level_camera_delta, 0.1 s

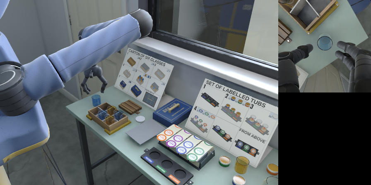R -285 817 1351, 0 100 0, -100 0 3, 65, tips 0 -44 176, 15 44 178, -15 43 178. Base. Camera 931, -1 53 85, 100 1 0

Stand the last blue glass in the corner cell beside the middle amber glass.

R500518500500500500501i500500500m500500500 B500500500
